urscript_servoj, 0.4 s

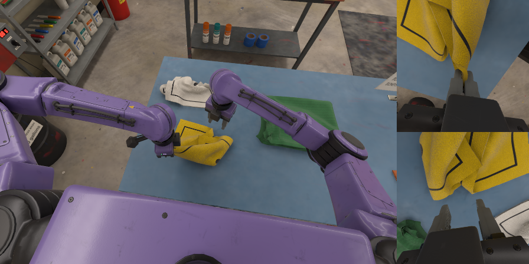R joints 60 19 109 95 -75 -124 -45, 462 -14 952, 0 0 -100, 39 92 0, 47. L joints 98 52 64 139 -77 -87 35, 312 142 960, 0 0 -100, -98 -22 0, 7. Torso joints 840. Base. Head 9 63. Camera 113 10 1535, 45 7 -89, 15 -99 0
servoj([1.0393, 0.3354, 1.8960, 1.6636, -1.3111, -2.1560, -0.7879]) # right
rq_move(127) # right
servoj([1.7112, 0.9129, 1.1161, 2.4283, -1.3374, -1.5232, 0.6187]) # left
rq_move(236) # left
set_torso([0.840])
set_base([0.000, 0.000, 0.0000])
set_head([0.1491, 1.0983])

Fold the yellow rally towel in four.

servoj([0.9889, 0.2982, 1.9155, 1.7011, -1.3256, -2.2102, -1.2696]) # right
servoj([1.7147, 0.9743, 1.1105, 2.4317, -1.3361, -1.5307, 0.5289]) # left
rq_move(239) # left
set_base([0.000, 0.000, -0.0005])
set_head([0.1491, 1.0961])
